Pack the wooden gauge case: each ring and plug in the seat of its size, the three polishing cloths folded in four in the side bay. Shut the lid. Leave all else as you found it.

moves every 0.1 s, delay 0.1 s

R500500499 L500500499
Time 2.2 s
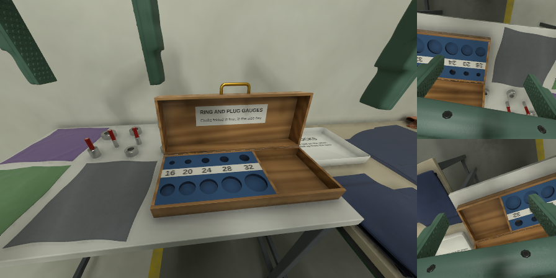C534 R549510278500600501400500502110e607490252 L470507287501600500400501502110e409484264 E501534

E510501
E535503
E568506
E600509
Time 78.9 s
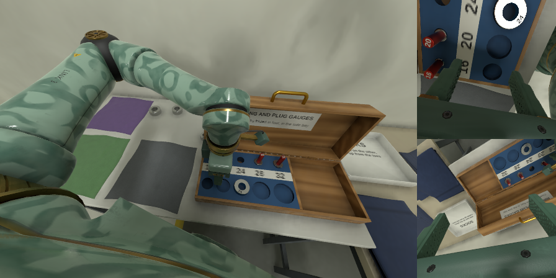C552 R565497261504599512408499539110e605478208 L501593297501600500486500401065e437531330 E523552

L457500517
L457500516
L457500516
L457500517
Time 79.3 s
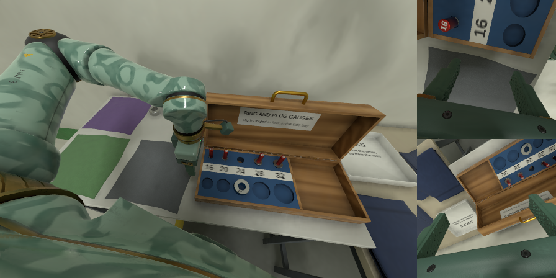C552 R565497261504599512408499539110e605478208 L483593304501600500486500401069e415530325 E523552

L457500518
L458500519500501501503
L462500524
L466502530500500501500
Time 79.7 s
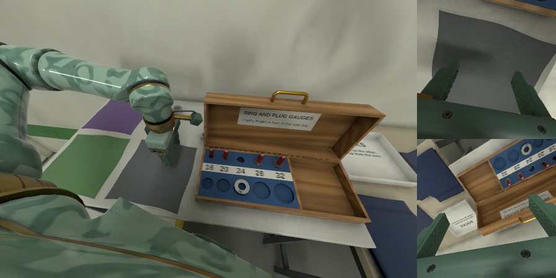C552 R565497261504599512408499539110e605478208 L466593312501600500485500401072e394531314 E523552

L472503535
L478504539
L485504544
L492505545
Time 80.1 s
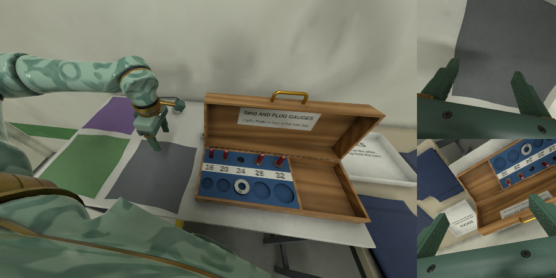C552 R565497261504599512408499539110e605478208 L456594328501600500486500401072e387533308 E523552

L496506546
L497506546
L497505546501500501500
L497505546
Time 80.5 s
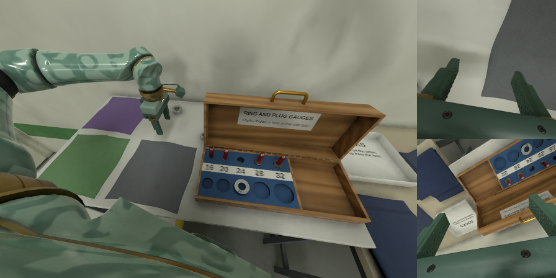C552 R565497261504599512408499539110e605478208 L455597347500600499486499401072e392532313 E523552

L498506546
L498507546
L499508546
L501509545
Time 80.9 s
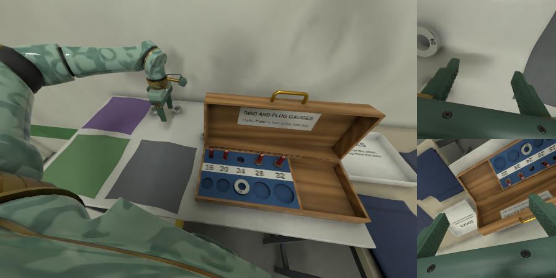C552 R565497261504599512408499539110e605478208 L454599367500600499486499401072e401533319 E523552

L504511543
L506513541
L506513535
L506512528
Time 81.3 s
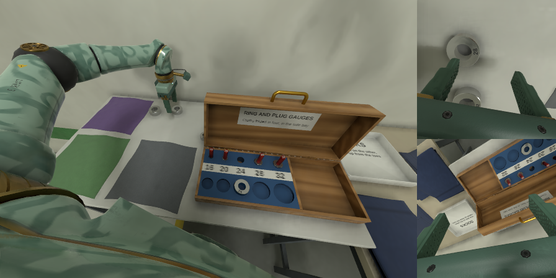C552 R565497261504599512408499539110e605478208 L456604383500600499486499401072e415536326 E523552

L505510521
L503507516
L502503508
L501501503
